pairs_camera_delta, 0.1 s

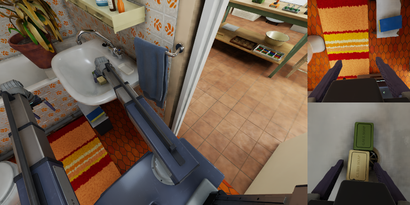R -394 -175 946, -39 23 89, 74 -49 45, 72. L -688 68 808, 0 59 80, 74 -54 40, 80. Camera 1383, 0 -59 -80

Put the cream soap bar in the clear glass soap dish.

R: position x=+1 y=+0 z=-1 rotation rx=+0.1 ry=+0.0 rz=+0.0 grip=-40 | L: position x=+0 y=+0 z=+0
